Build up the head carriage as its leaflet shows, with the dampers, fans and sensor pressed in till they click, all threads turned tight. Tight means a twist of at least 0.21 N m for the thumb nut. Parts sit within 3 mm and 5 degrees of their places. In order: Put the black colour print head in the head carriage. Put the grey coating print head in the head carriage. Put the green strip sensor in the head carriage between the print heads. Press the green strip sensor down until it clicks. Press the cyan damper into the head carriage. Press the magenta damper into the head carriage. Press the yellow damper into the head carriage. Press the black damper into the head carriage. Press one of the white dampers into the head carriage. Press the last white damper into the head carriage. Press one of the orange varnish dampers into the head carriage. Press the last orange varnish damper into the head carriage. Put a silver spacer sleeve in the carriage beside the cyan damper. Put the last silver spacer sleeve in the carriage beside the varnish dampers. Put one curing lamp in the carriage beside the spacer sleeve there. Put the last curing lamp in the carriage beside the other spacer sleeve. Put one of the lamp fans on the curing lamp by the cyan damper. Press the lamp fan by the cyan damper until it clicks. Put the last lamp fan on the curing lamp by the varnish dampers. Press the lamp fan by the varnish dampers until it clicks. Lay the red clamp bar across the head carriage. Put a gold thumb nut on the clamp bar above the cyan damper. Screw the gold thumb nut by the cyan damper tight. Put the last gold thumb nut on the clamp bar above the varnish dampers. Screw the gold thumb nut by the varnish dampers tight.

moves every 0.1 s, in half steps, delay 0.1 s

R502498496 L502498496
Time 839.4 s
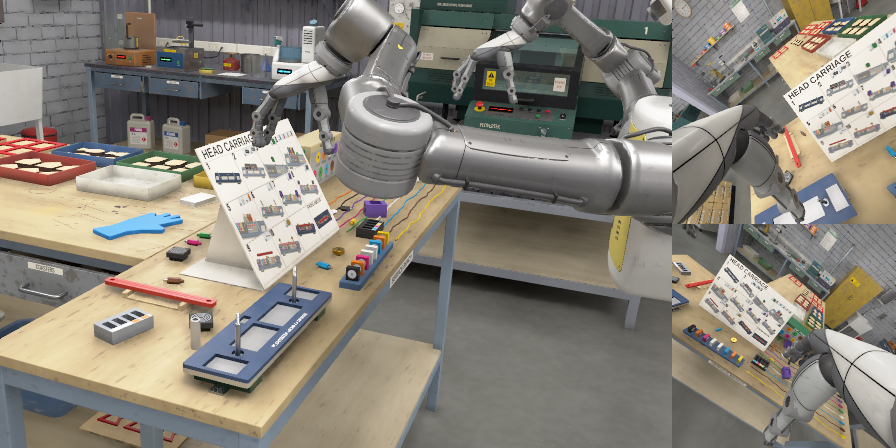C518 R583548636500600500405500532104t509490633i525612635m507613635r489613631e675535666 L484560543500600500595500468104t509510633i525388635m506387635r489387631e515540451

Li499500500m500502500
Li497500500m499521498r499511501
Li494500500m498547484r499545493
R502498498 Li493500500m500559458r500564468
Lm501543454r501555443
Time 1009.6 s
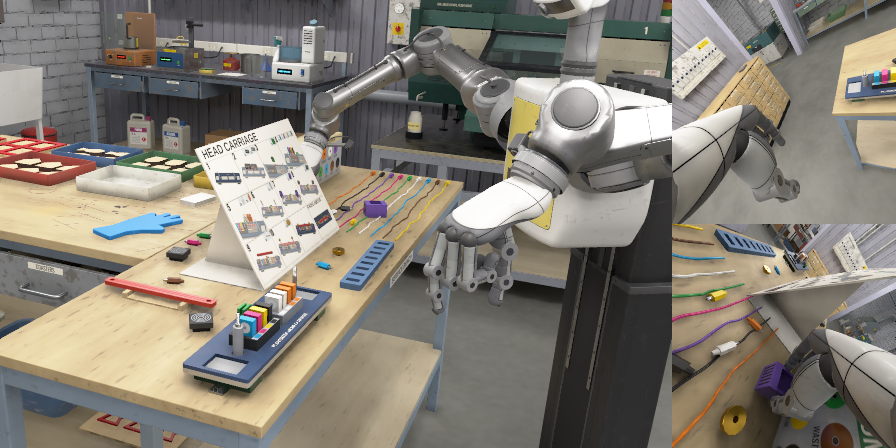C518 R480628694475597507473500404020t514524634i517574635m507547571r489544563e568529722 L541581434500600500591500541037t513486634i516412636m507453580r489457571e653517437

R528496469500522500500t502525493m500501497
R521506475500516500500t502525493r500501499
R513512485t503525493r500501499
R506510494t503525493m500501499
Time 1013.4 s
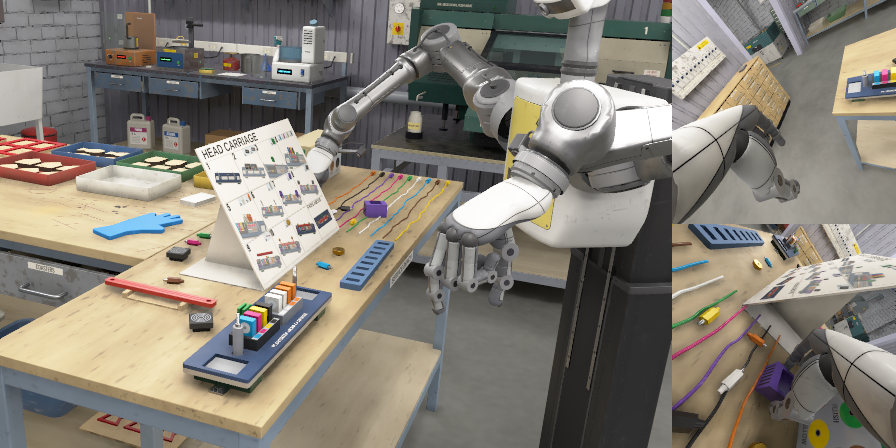C518 R485631688477597510460500408032t513517634i516584636m507547578r489543570e571528723 L541581434500600500591500541037t513486634i516412636m507453580r489457571e653517437

hold
Rr500500501
hold
R502488500
R502472500
R498448500
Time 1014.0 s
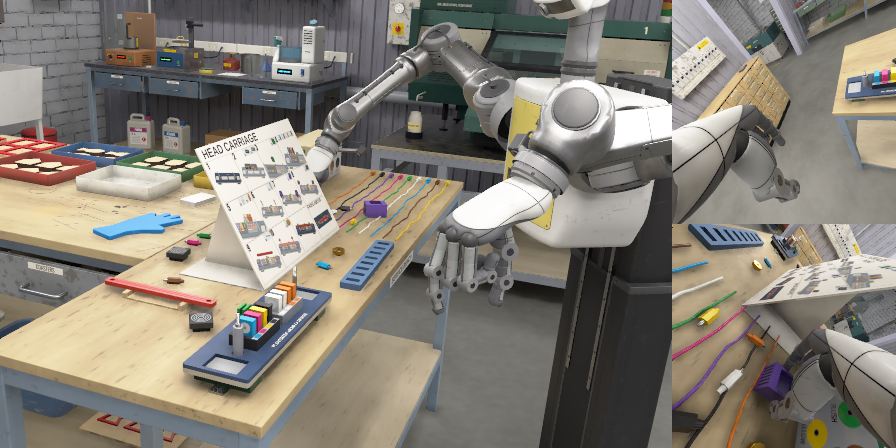C518 R485629688477597510460500408031t513518634i516584636m507547580r489543571e572527723 L541581434500600500591500541037t513486634i516412636m507453580r489457571e653517437

R494424502
R480404505498494498500
R461388512498488496500
R441386517496482492500
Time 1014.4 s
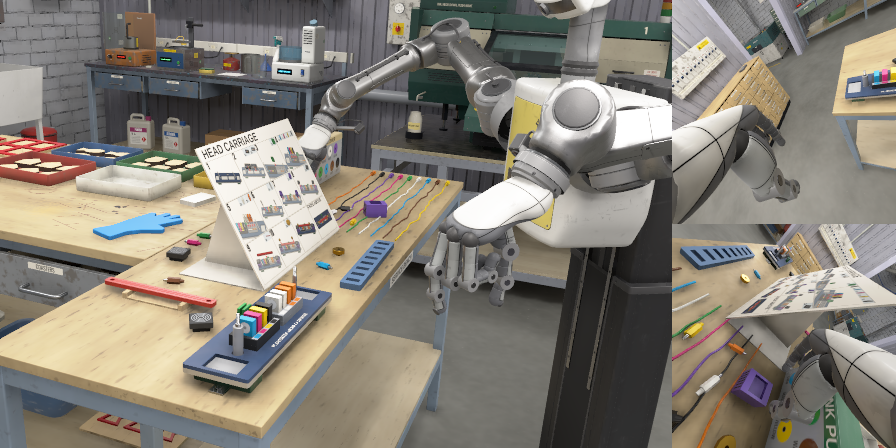C518 R481610690477597509464500407031t513518634i516584636m507547580r489543571e576524722 L541580434500600500591500541037t513486634i516412636m507453580r489457571e653517437

R425392520497476488500
R413402513497472488500
R403410507497470488500
R399424487499472488500e359520444
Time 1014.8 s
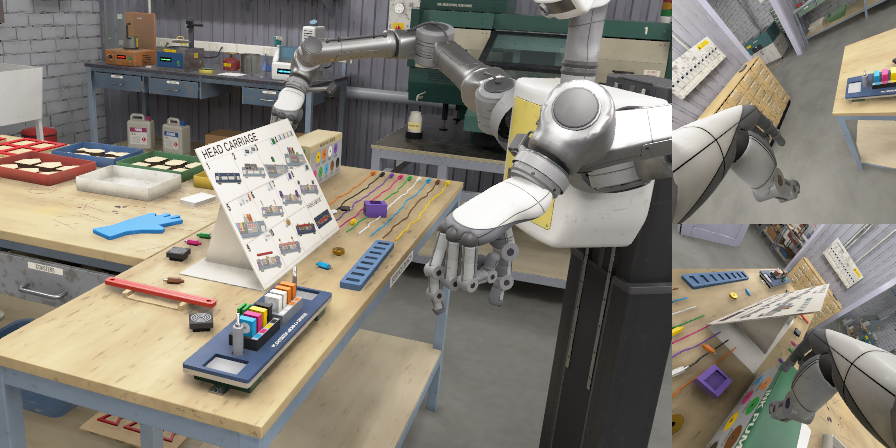C518 R463589693484599502482500402031t513518634i516584636m507547580r489543571e558528719 L541581434500600500591500541037t513486634i516412636m507453580r489457571e653517437

R396442458499472486500
R408472427501472488500
R427510402503472488500
R447546397503472488500
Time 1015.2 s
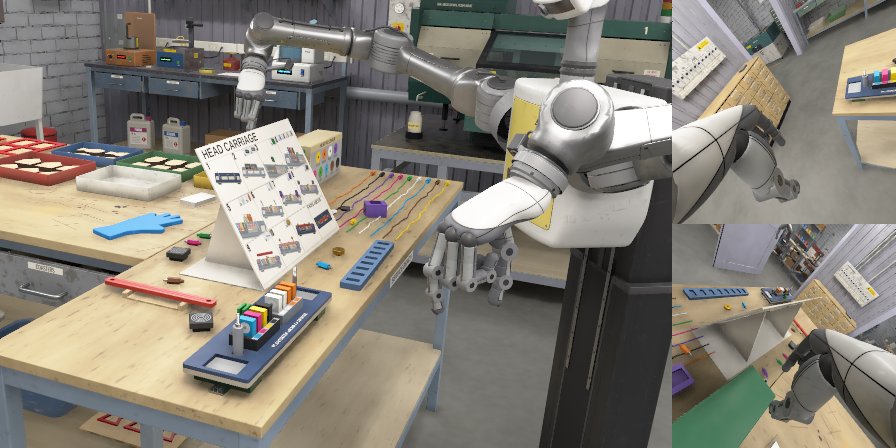C518 R444583680494600499502499400031t513518634i516584636m507547580r489543571e529533702 L541581434500600500591500541037t513486634i516412636m507453580r489457571e653517437

R467576406503474488500
R480600429502480492500e441550441
R489614451e462552464
R495610474500496500500e477548477
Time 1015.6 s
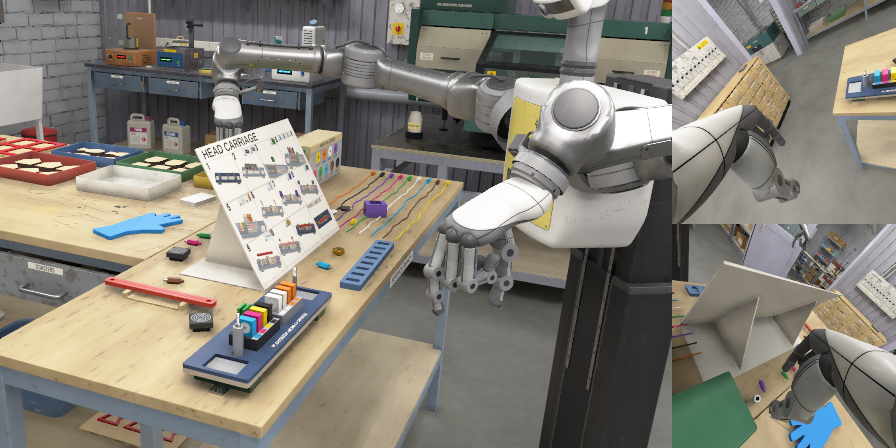C518 R439603664500600500517500401031t513518634i516584636m507547580r489543571e516542690 L541581434500600500591500541037t513486634i516412636m507453580r489457571e653517437

R501594490
R502566496
R502546498
R502524500
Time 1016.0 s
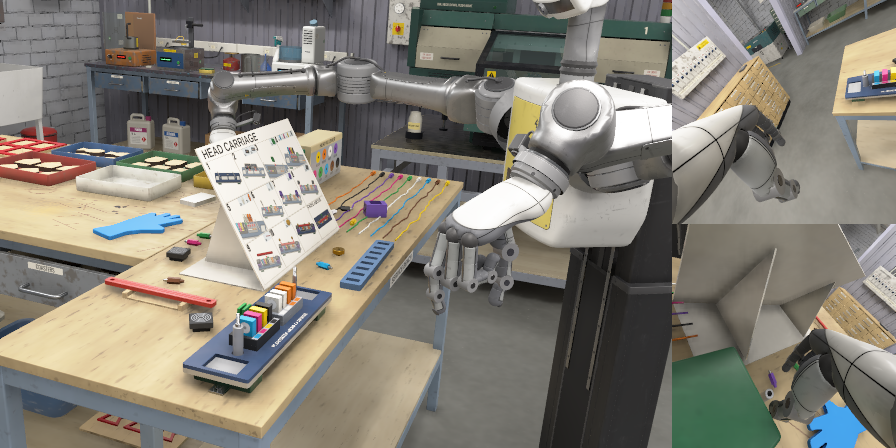C518 R438618662500600500517500402031t513518634i516584636m507547580r489543571e514549689 L541581434500600500591500541037t513486634i516412636m507453580r489457571e653517437

hold
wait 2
R502498500
R502500500t500501500i500497500
R502506502t501504501i500495500
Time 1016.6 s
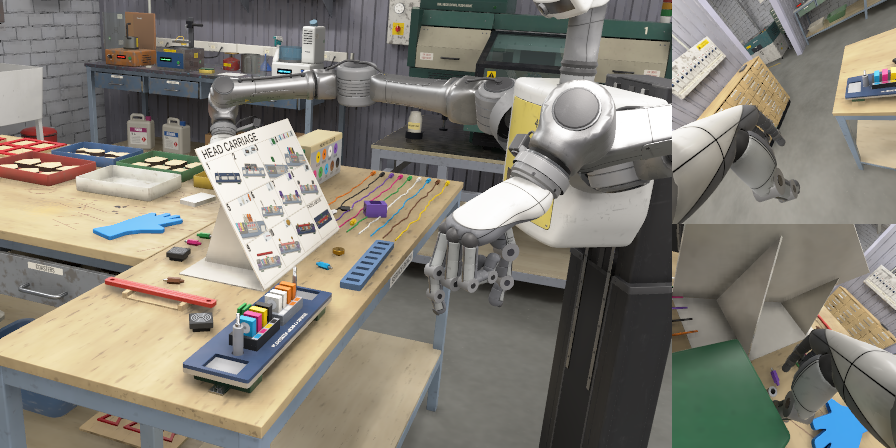C518 R438620662500600500517500402031t513518634i516584636m507547580r489543571e514551689 L541581434500600500591500541037t513486634i516412636m507453580r489457571e653517437

R504510506i500494500
R504512508t501504500i500494500
R502514508t501505500i500494500
R502512506t501505500i500494500
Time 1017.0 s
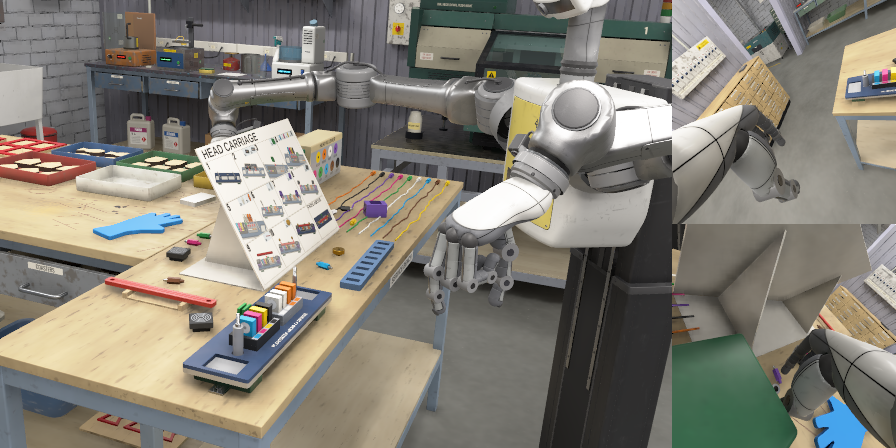C518 R438622663500600500517500401023t514522634i516577636m507547580r489543571e514552688 L541581434500600500591500541037t513486634i516412636m507453580r489457571e653517437

R502510506t501504500i500494500
R502506504t501505500i500494500
R504504502t501505500i500494500
Rt501505500i500494500
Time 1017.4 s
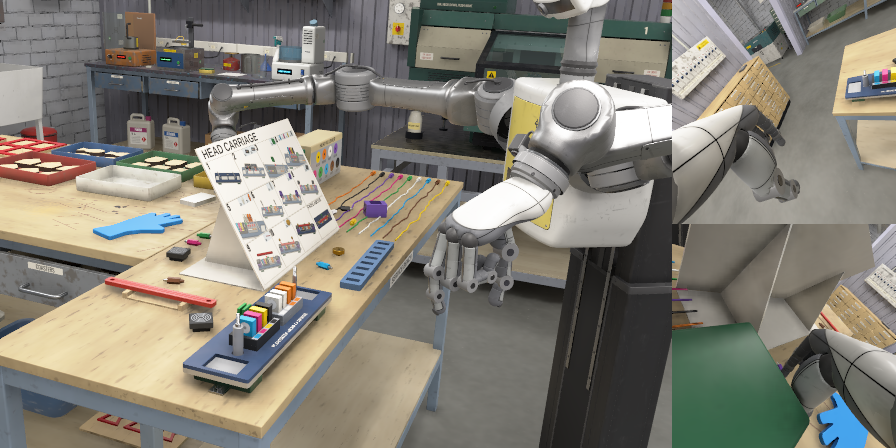C518 R438625664500600500517500401014t515528634i517570636m507547580r489543571e514554688 L541581434500600500591500541037t513486634i516412636m507453580r489457571e653517437

Rt501505500i501493500
R502498500t501505500i501493500
Rt501505500i501493500
Rt500501499i500497499
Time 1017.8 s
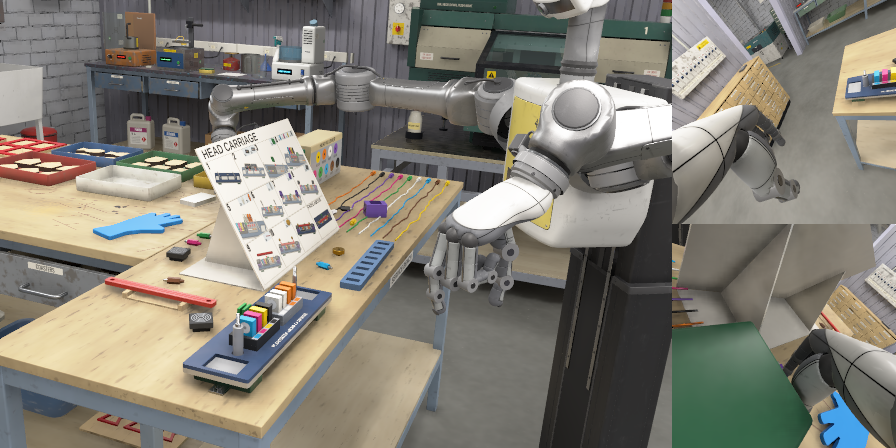C518 R438625665500600500517500401005t516533635i517563636m507547580r489543571e514554688 L541581434500600500591500541037t513486634i516412636m507453580r489457571e653517437

Rt500507498i501491497m500500499r500500499
Rt501514496i502486494m500500497r500500497
Rt502519494i503483493m500500496
Rt502518494r500500497
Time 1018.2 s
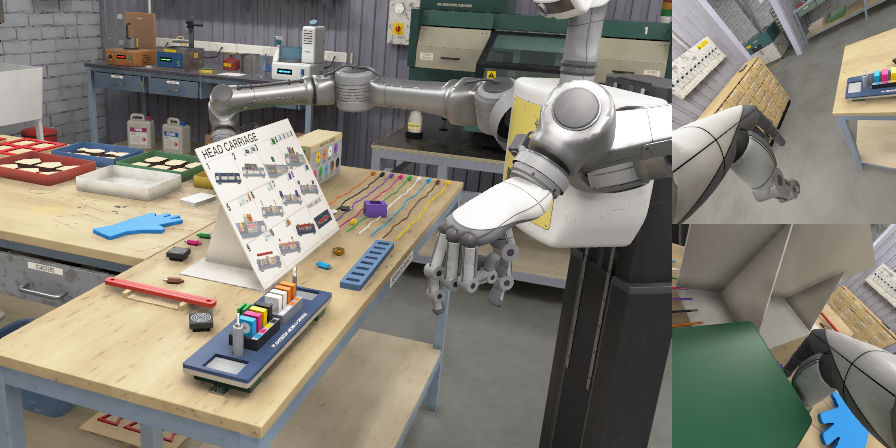C518 R438625665500600500517500401003t516534634i517560636m507547578r489543569e514554688 L541581434500600500591500541037t513486634i516412636m507453580r489457571e653517437

Rt502518494i503483493m500500497r500500497
Rt501517495m500500497r500500497
Rt501517495m500500497r500500497
Rt501517495m500500497r500501497
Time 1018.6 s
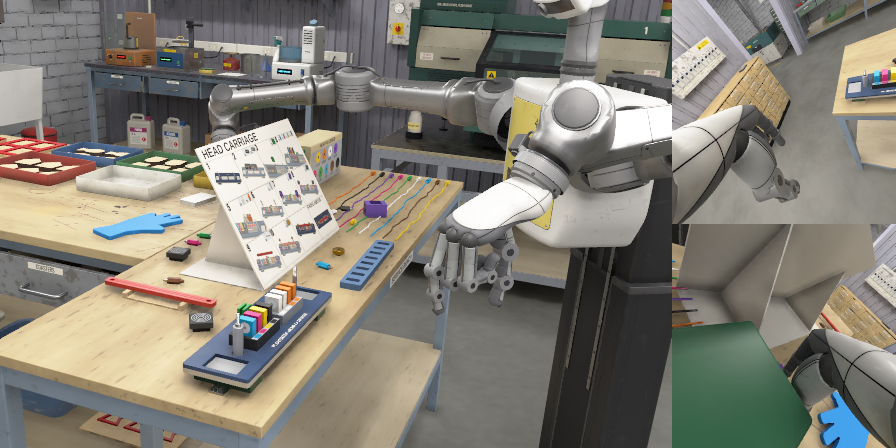C518 R438625665500600500517500401003t516535634i517560635m507547574r489543566e514554688 L541581434500600500591500541037t513486634i516412636m507453580r489457571e653517437

Rt501517494m500500497r500501497
Rt501517494m500500497r500501497
R504498502t501517494m500500497
Rt501517495m500501497r500501498
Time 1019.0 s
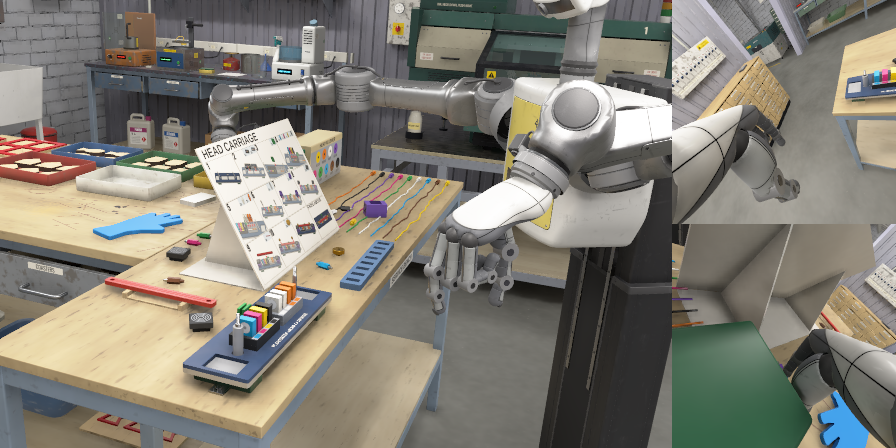C518 R438625665500600500517500401003t516535634i517560635m507547571r489544562e514554688 L541581434500600500591500541037t513486634i516412636m507453580r489457571e653517437

Rt501517495
Rt501517495r500502499
Rt501517495m500501499
R502488500t501517494
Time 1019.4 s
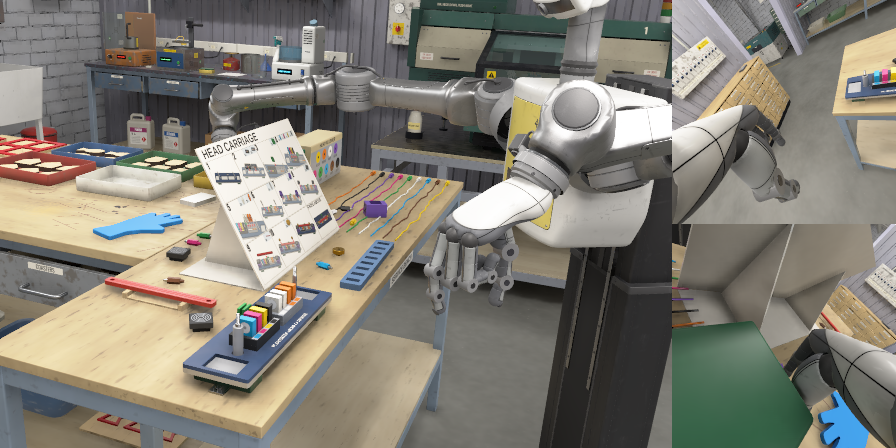C518 R439625665500600500517500401003t516535634i517560635m507548568r489546560e514554688 L541581434500600500591500541037t513486634i516412636m507453580r489457571e653517437

R502472500t501517494
R504448500t501517494
R504424500t501517495e504458502
R502398500t501517495
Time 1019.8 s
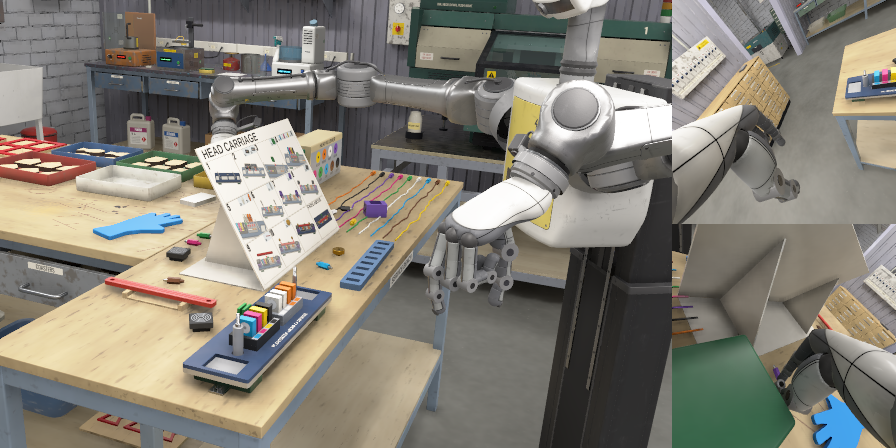C518 R439615665500600500517500401004t516535634i517560635m507549568r489547560e515548690 L541581434500600500591500541037t513486634i516412636m507453580r489457571e653517437

R502378500t501517495
R502368500t501517495
R504366500t501517494e499444486
R504366500t501517494e495442478
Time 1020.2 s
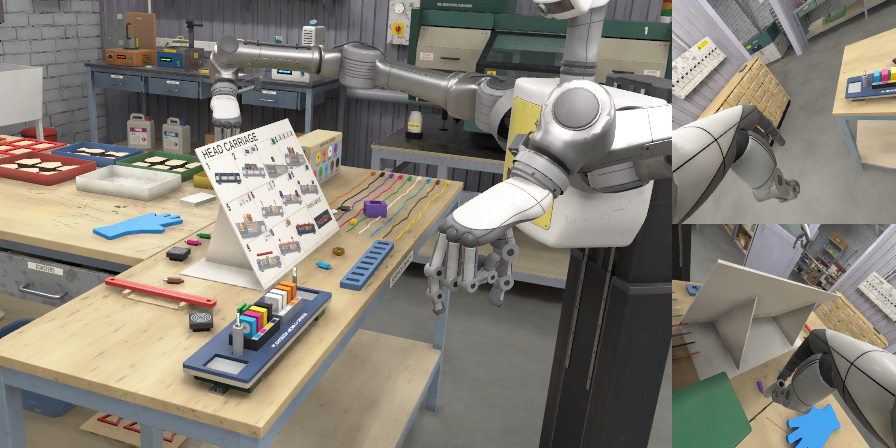C518 R439589665500600500517500401004t516535634i517560635m507549568r489547560e517537690 L541581434500600500591500541037t513486634i516412636m507453580r489457571e653517437

R506366498t501517494e495444474
R522372495t501517495e505444488
R546382492t501517495
R577406486t501517495
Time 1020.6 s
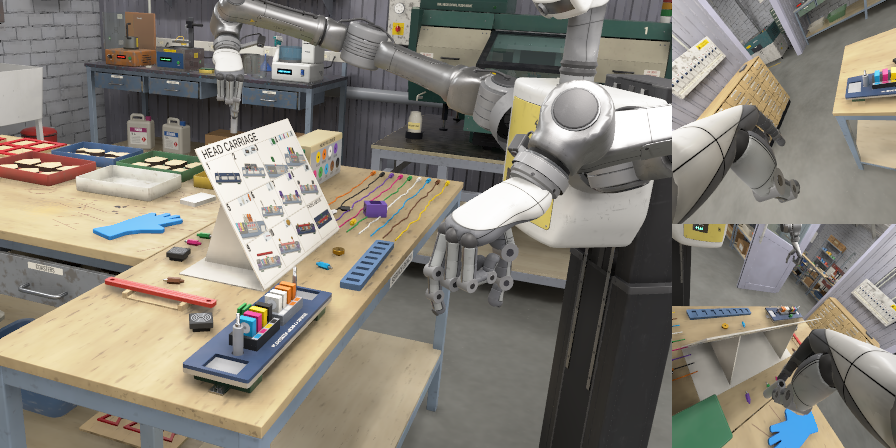C518 R443563664500600500517500401004t516535634i517560635m507549568r489547560e520525690 L541581434500600500591500541037t513486634i516412636m507453580r489457571e653517437

R607440482t501517495
R623472481t501517494
R619492480t501517494e594488571
R599500481t501517494
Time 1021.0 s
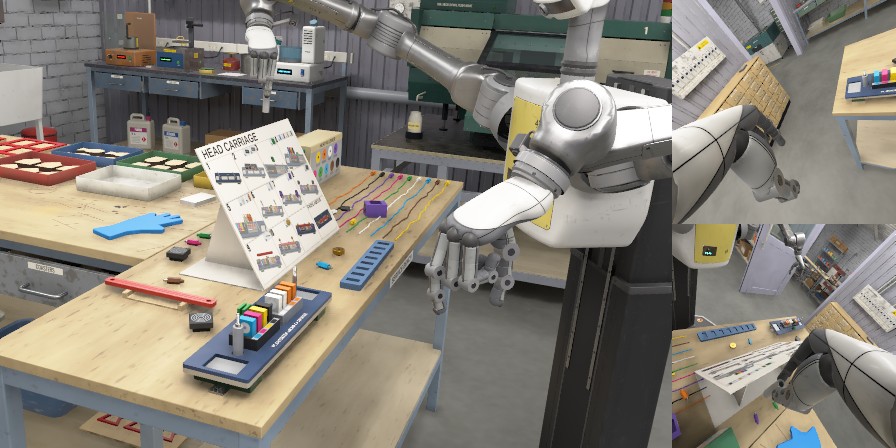C518 R466554660499600501517501401004t516535634i517560635m507549568r489547560e539520706 L541580434500600500591500541037t513486634i516412636m507453580r489457571e653517437

R571500484t501517495
R541502490t501517495
R518502497t501517495
Rt501517495
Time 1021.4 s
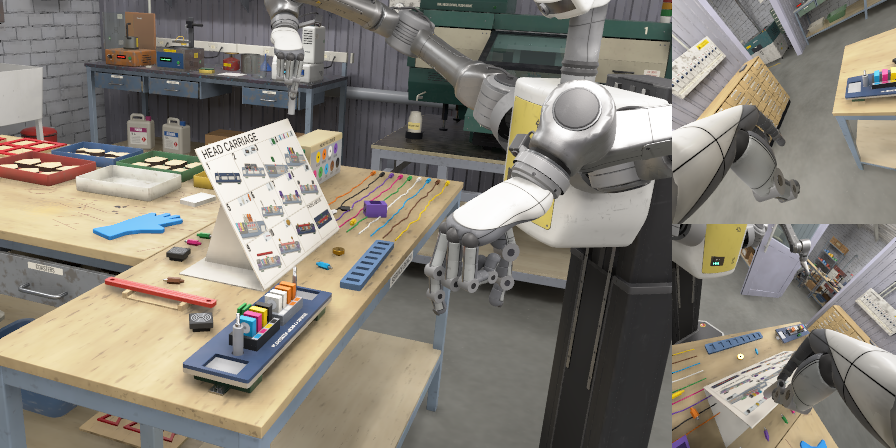C518 R475555657499600500517500401004t516535634i517560635m507549568r489547560e547520711 L541581434500600500591500541037t513486634i516412636m507453580r489457571e653517437

R502500500t501517494
Rt501517494
Rt501517494
Rt501517495
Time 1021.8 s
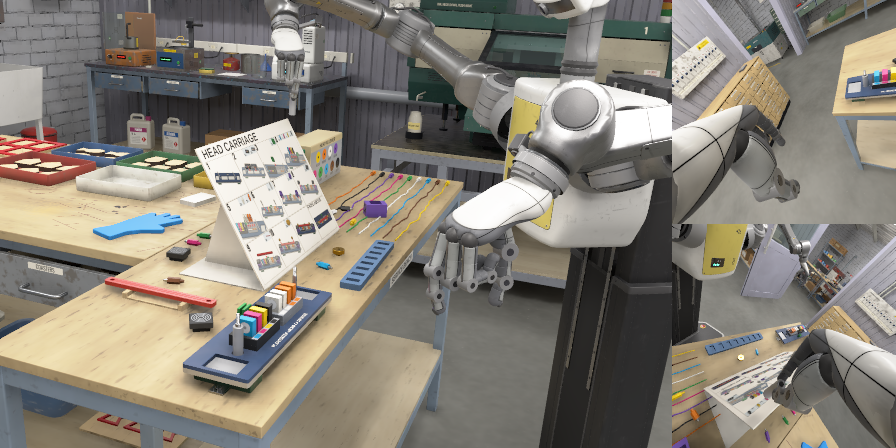C518 R475555657500600500517500401004t516535634i517560635m507549568r489547560e547520711 L541581434500600500591500541037t513486634i516412636m507453580r489457571e653517437

Rt501517495 B499506496
Rt500517495 B498516490
Rt501517495 B497528484
Rt501517494 B496538478
